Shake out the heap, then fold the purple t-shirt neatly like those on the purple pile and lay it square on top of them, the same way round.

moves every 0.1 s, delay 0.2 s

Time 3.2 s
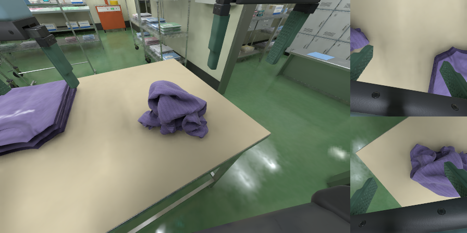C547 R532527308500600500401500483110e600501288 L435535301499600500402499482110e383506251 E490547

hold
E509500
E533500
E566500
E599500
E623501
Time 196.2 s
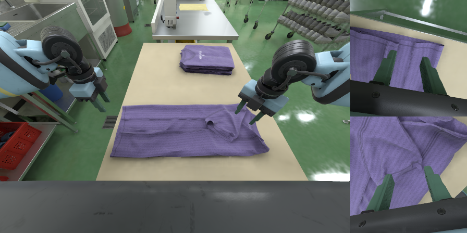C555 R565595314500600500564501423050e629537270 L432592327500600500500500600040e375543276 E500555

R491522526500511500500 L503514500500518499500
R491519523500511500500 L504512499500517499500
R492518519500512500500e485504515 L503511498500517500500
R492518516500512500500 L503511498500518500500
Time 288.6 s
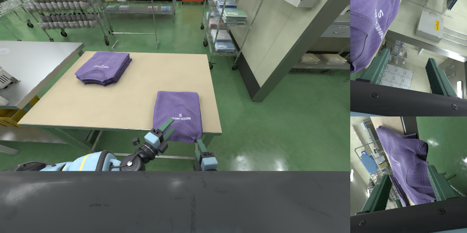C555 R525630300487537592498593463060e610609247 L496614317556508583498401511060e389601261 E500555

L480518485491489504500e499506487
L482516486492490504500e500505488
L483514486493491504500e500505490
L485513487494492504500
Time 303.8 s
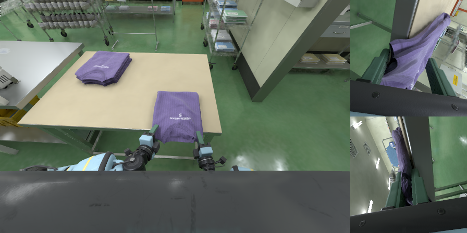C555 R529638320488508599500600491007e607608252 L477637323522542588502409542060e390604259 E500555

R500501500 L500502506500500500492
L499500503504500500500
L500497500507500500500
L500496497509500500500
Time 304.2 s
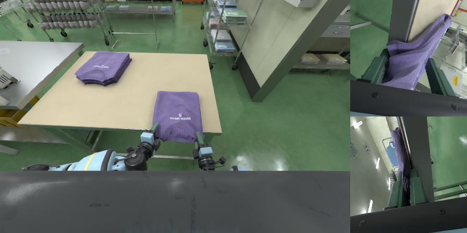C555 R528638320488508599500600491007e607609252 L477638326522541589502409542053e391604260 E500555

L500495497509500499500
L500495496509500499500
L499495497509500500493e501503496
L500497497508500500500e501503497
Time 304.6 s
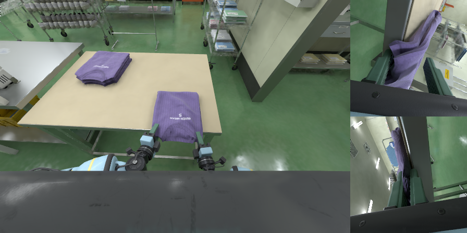C555 R528638320488508599500600491007e607609252 L477637325522529593501404530052e391605257 E500555

L500498497507500500500
L500498497506499499500
L499498498506499499500
L500498498507500500500
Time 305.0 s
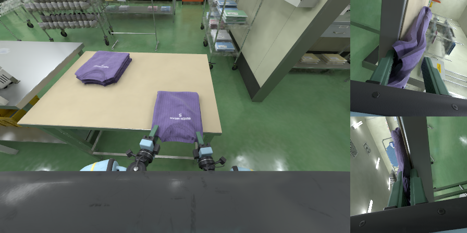C555 R528638320488508599500600491007e607608252 L477635324522518596501402518045e391607255 E500555

L500499498506500500500
hold
L500499500501500500500
hold
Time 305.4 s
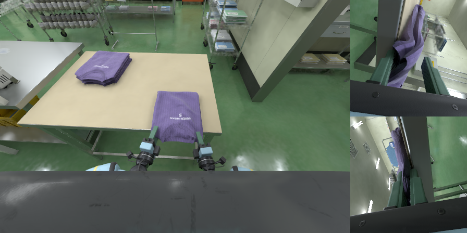C555 R529638320488508599500600491007e607608252 L477634323522510597500400510045e392608253 E500555

hold
L500501499499500500491
L499502498497500500500
L499502498496500500500
L500502498496500500500
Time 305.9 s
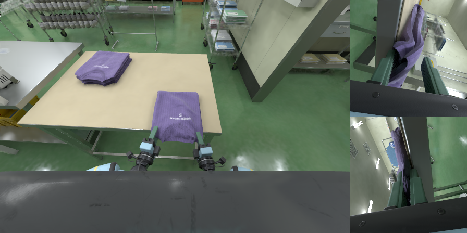C555 R529638320488508599500600491007e607608252 L477634323522510597501400510037e392608253 E500555

L500502498497500500500
L500502498497500500490
L500502499498500500490
L500502499499500500494
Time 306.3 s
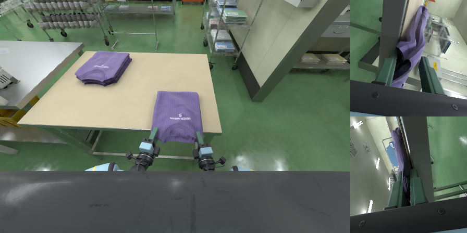C555 R529638320488508599500600491007e607608252 L477635322522515596501401515036e392608253 E500555

L500502499
L500502499
L500503499
L500503498500500500490
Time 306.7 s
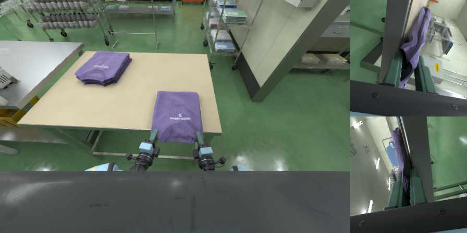C555 R529638320488508599500600491007e607608252 L477636321522517596501402517020e391608253 E500555

L500502498501500500490
L500502499501500500495
L500503499501500500495
L500503498502500500500
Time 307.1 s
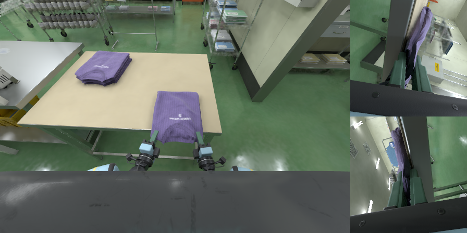C555 R528638320488508599500600491007e607608252 L477637321522516596501401517011e392608252 E500555

hold
L500501499501500500500
L500500500501500500500e500499503
hold
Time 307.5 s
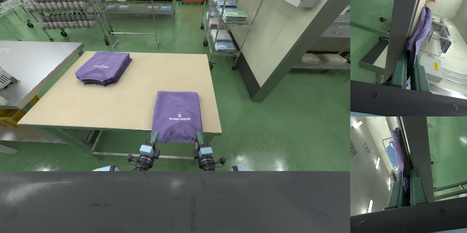C555 R528638320488508599500600491007e607608252 L477638320522514596501401515008e392609252 E500555

hold
hold
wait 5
R500496500499500500500 L499496500499500500500
R500492500497500500500 L500492499498500500500
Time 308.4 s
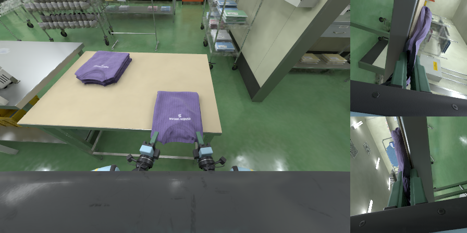C555 R528638320488508599500600491007e607608252 L477638320522514597501401514008e392609252 E500555

R499489500497500500500 L500490500498500500500
R499489500497500500500 L500489500498500500500
R500489500497500500500 L500488500498500500500
R500488499497500500500 L500488499498500500500
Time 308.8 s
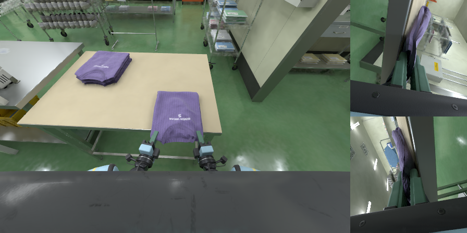C555 R528635320488511599499599488007e608608252 L477635320522516596501401516008e391608253 E500555

R500488499497500500500 L500488500498500500500
R500488500497500500500 L499487500498500500500
R500487501496500500500e504493507 L500487500497500500500
R500487501494500500500 L500487500495500500500
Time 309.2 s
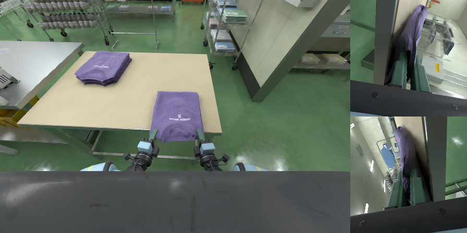C555 R528630320488516598499599484007e610606253 L477630320522520596501402520008e390606253 E500555

R500487502493500500500 L500486502494500501500
R500487503493500500500 L500486503494500501500
R500486503493500500500 L500485504494500500500
R500486504493500501500 L500485504494500500500
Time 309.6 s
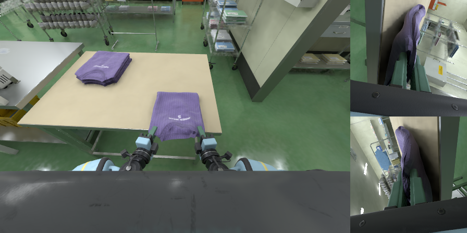C555 R528625320488524596499597476007e611604256 L477625320522526594501404527008e389604256 E500555

R501486505493500501500 L501484505494500500500e499491514
R501486506493500500500 L501484506494500500500e500490516
R500484507493500500500 L500483507494500501500
R500484507493500500500 L500483507494501501500
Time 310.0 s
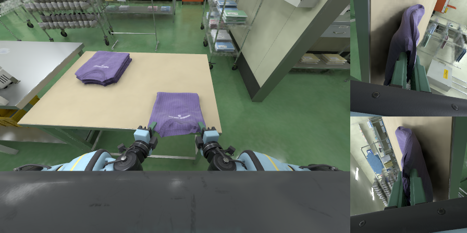C555 R529619322487534593498594466007e612601259 L477618322522535591501407536008e389601261 E500555

R501483508493500500500 L500482508494500500500
R501484507493500500500 L500483508495500500500
R500491504 L500489505497500500500
R500497501
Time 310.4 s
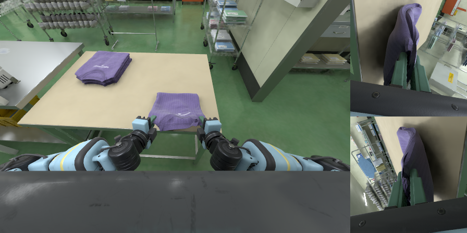C555 R529612326487543589498590456007e611597265 L477611326521543588502410544008e389597267 E500555

hold
hold
hold
hold
